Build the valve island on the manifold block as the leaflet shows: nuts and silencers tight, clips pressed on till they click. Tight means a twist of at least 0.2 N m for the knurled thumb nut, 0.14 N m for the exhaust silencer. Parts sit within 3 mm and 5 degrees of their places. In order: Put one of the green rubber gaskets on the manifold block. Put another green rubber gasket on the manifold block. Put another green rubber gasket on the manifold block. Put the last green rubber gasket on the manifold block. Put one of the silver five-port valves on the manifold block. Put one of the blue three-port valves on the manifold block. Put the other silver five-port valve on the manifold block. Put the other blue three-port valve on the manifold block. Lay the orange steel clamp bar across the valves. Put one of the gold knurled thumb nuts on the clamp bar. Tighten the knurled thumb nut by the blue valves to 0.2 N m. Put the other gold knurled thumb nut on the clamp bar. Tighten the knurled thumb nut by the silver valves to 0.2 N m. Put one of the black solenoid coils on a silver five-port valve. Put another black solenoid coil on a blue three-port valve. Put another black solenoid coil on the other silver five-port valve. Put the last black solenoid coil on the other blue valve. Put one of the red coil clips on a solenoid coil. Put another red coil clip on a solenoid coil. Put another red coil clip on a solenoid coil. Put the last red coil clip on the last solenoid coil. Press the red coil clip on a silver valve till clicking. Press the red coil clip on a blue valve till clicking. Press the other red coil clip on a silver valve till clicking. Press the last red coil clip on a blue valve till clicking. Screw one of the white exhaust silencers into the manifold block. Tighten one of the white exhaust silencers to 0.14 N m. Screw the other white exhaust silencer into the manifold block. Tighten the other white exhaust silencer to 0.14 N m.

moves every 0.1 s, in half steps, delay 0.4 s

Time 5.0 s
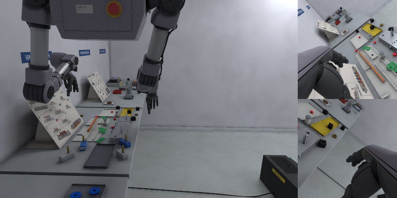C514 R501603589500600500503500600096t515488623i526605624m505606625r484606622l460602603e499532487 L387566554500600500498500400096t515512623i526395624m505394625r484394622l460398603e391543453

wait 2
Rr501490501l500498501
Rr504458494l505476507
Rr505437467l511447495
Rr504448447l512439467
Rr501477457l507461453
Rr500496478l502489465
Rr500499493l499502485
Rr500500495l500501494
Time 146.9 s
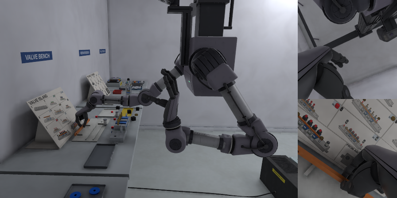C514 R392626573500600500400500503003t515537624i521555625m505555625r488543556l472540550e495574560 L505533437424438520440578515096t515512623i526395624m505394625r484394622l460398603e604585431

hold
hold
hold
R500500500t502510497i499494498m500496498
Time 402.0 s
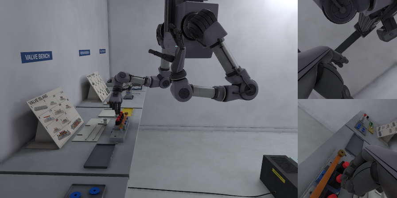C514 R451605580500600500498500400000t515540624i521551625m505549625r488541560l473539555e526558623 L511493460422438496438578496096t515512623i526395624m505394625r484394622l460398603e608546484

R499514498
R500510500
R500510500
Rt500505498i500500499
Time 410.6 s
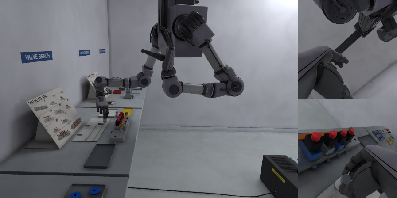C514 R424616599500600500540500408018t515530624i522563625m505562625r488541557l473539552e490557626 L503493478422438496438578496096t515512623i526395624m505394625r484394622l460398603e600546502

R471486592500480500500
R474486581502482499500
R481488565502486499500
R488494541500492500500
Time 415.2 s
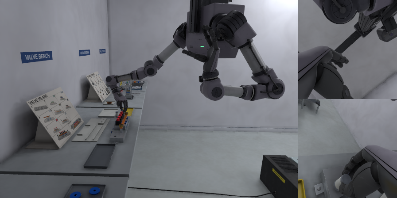C514 R453616627503600498564497424017t514531624i522563626m505562625r488543556l472540551e503537624 L545493467422438496438578496096t515512623i526395624m505394625r484394622l460398603e642546491

R499498503503506501500t503518494i499488496m500490496
R500498500504512503500
R500500500503520505500
R499500498502530504500
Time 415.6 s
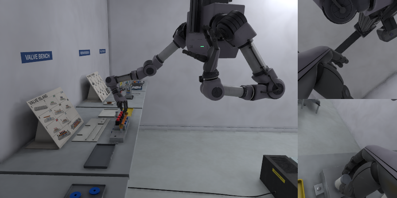C514 R453617627503600498564496424017t514531624i522564626m505563626r488543556l472540551e502536623 L545493467422438496438578496096t515512623i526395624m505394625r484394622l460398603e642546491

R499498498501548502500
R498498501501564502500
R498500501501584502500
R498500501501600502500
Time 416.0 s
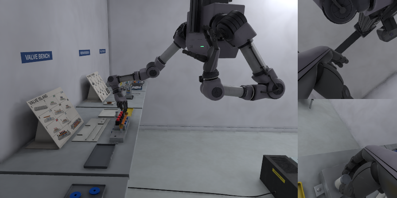C514 R453617627501600500555499416017t515531624i522563626m505562626r488543556l472540551e507540626 L545493467422438496438578496096t515512623i526395624m505394625r484394622l460398603e642546491

R499498503499606503500
R499500503499606503500
R498500501499604503500
R498498501499602503500
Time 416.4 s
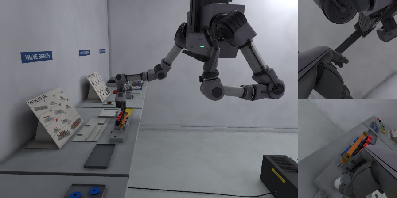C514 R453617626501600501504501400017t515530624i522563626m505562625r488543556l472540551e521544638 L545493467422438496438578496096t515512623i526395624m505394625r484394622l460398603e642546491

R500498500499604503500
R498500501501602502500
R498500501502602504500
R498498501504604503500
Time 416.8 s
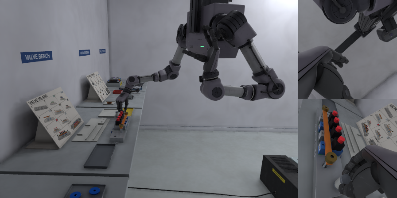C514 R453617626501600501431501427017t515530624i522563626m505562625r488543556l472540551e543546649 L545493467422438496438578496096t515512623i526395624m505394625r484394622l460398603e642546491

R498498501503606501500
R498498501503608501500
R498498501504608500500
R498498501504606498500
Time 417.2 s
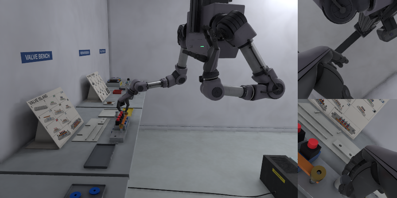C514 R453617626501600499400501497017t515530624i522563626m505561625r488543556l472540551e556554639 L545493467422438496438578496096t515512623i526395624m505394625r484394622l460398603e642546491

R498498501502606499500
R498498501502608499500
R498498501504608498500t501520493m500493496
R498498501503606496500
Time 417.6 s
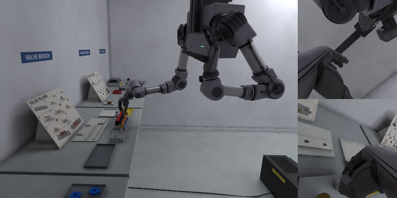C514 R453617626500600499428501570017t515530624i522563625m505561625r488543556l472540551e554560620 L545493467422438496438578496096t515512623i526395624m505394625r484394622l460398603e642546491

R500498500501606497500
R500498500501608497500
R500496500501608497500
R500496500501606497500
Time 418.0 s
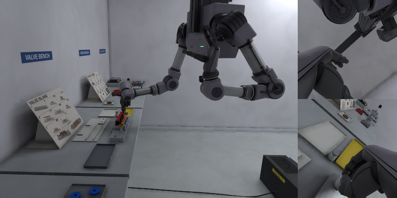C514 R453617626499600499501501600017t514530624i522562625m505561625r488543556l472540551e537560606 L545493467422438496438578496096t515512623i526395624m505394625r484394622l460398603e642546491

R500496500498590496500t505520494
R500496500498568496500
R500496500499540498500
R500496500499516498500
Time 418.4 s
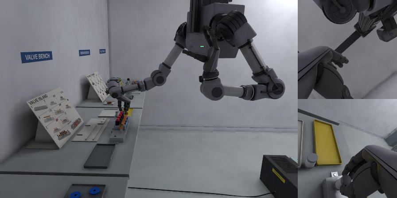C514 R453617627499600501573501568017t513530624i522562625m505562625r488543556l472540551e516551603 L545493467422438496438578496096t515512623i526395624m505394625r484394622l460398603e642546491

hold
hold
R500500500t502512497i500494498m500495498
R500502500t500502500i500499500m500499500
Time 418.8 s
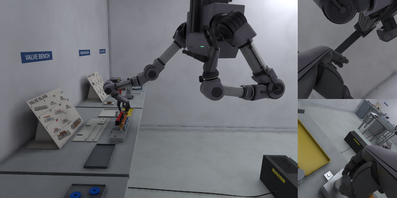C514 R453617627500600501595500531017t514530624i522562625m505562625r488543556l472540551e504542605 L545493467422438496438578496096t515512623i526395624m505394625r484394622l460398603e642546491

R500506500500498500500t500499500i500501500m500501500
R500508500500490500500
R500506500500468500500t500499500i500501500m500501500
R500504500500442500500i500501500m500501500
